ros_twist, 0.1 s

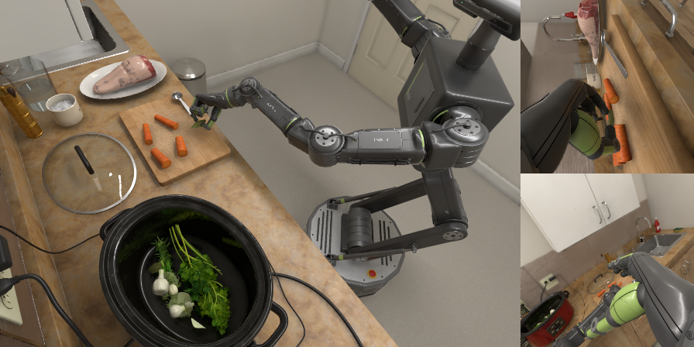R 323 -94 1409, 32 85 -41, 95 -25 21, 96, tips 15 -12 123, 21 106 124, 4 106 125, -13 107 122, -28 104 102. L 756 116 978, 45 62 -64, -83 55 -6, 12, tips 17 -25 106, 18 -59 108, 6 -44 68, -10 -41 60, -21 -40 54. Camera 461 821 1705, 6 -61 -79, -98 -18 7

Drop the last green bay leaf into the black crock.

right_twist: {linear: {x: 0.000, y: 0.000, z: 0.000}, angular: {x: 0.00, y: 0.00, z: 0.00}}
right_gripper: {position: 0.096}
right_thumb: {thumb_x: 0.000, thumb_y: 0.000, thumb_z: 0.000}
right_index: {index_x: 0.000, index_y: 0.000, index_z: 0.000}
right_middle: {middle_x: 0.000, middle_y: 0.000, middle_z: 0.000}
right_ring: {ring_x: 0.000, ring_y: 0.000, ring_z: 0.000}
right_little: {little_x: 0.000, little_y: 0.000, little_z: 0.000}
left_twist: {linear: {x: -0.003, y: 0.002, z: -0.002}, angular: {x: 0.00, y: 0.00, z: 0.00}}
left_gripper: {position: 0.009}
left_thumb: {thumb_x: 0.000, thumb_y: 0.000, thumb_z: 0.000}
left_index: {index_x: 0.000, index_y: 0.000, index_z: 0.000}
left_middle: {middle_x: 0.000, middle_y: 0.000, middle_z: 0.000}
left_ring: {ring_x: 0.000, ring_y: 0.000, ring_z: 0.000}
left_little: {little_x: 0.000, little_y: 0.000, little_z: 0.000}
